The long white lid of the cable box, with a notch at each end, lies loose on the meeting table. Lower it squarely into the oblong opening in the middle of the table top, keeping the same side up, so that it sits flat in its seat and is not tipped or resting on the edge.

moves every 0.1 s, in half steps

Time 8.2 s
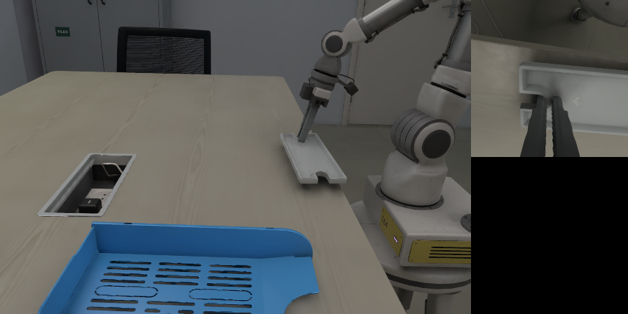C523 R545591500474597499505501400006e630486473

R497494499
hold
hold
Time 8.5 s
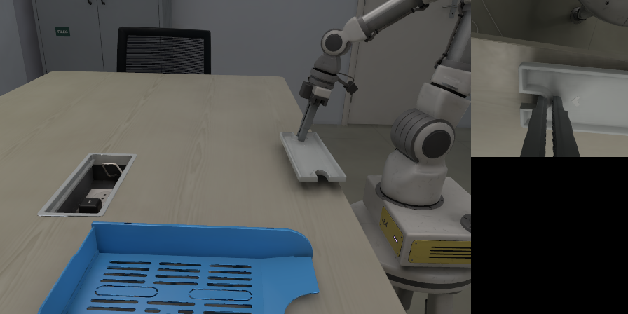C523 R545590500474597499505500400006e630486473

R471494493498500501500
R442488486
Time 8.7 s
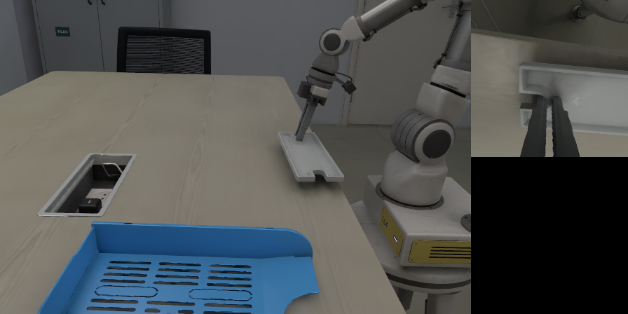C523 R541590499474597499505500400006e629486473

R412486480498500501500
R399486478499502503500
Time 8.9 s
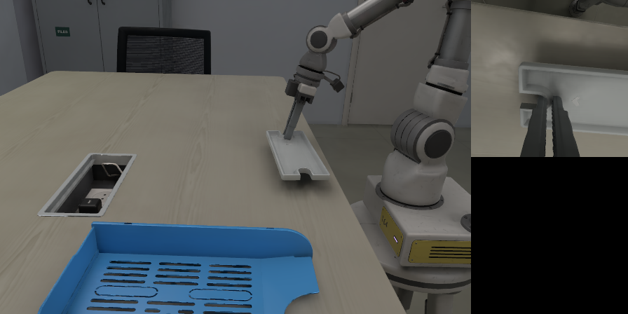C523 R533588497474597498505500400006e621484473

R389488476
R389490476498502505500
